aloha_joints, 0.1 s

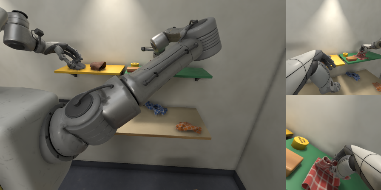R joints 115 78 -113 78 -94 36 -142, 775 -412 399, 34 -4 -94, 93 -11 35, 0, tips 19 51 132, 27 60 136, 6 57 134, -11 53 132. L joints 119 71 -85 124 -109 44 -71, 523 5 460, 18 -64 -74, -97 1 -24, 50, tips 13 -18 134, 25 -83 136, 6 -84 135, -11 -84 132. Torso joints 726. Base. Camera -193 -364 622, 91 4 -42, 5 -100 2
[2.084, 1.243, -1.483, 2.163, -1.898, 0.769, -1.238, 0.48, 0.013, -0.018, 0.134, 0.025, -0.083, 0.136, 0.006, -0.084, 0.135, -0.011, -0.084, 0.132, 2.001, 1.368, -1.968, 1.362, -1.634, 0.628, -2.471, 0.00, 0.019, 0.051, 0.132, 0.027, 0.060, 0.136, 0.006, 0.057, 0.134, -0.011, 0.053, 0.132, 0.726, 0.000, 0.000, 0.000]

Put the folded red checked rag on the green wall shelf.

[2.084, 1.243, -1.483, 2.163, -1.898, 0.769, -1.238, 0.48, 0.013, -0.018, 0.135, 0.025, -0.084, 0.135, 0.006, -0.084, 0.135, -0.011, -0.084, 0.132, 1.982, 1.363, -1.958, 1.341, -1.564, 0.659, -2.532, 0.00, 0.022, 0.078, 0.117, 0.021, 0.038, 0.125, 0.006, 0.048, 0.130, -0.011, 0.054, 0.132, 0.725, 0.000, 0.000, 0.000]
